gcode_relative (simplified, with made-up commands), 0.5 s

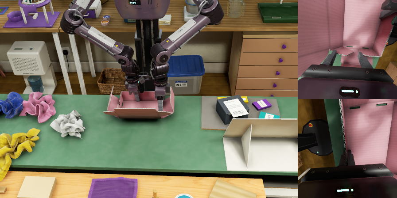R 382 -21 17, 1 13 -99, 100 1 1, 3. L 488 107 78, 5 0 -100, -100 -1 -5, 70. Base. Camera 1764 204 1203, -76 -9 -65, -8 100 -5

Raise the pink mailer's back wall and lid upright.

T1 G91 G1 X-0.4 Y0.0 Z0.2 A0.0 B0.0 C0.0 S1.2
T2 G91 G1 X-31.8 Y-0.7 Z-6.5 A-0.1 B2.7 C0.0 S68.3
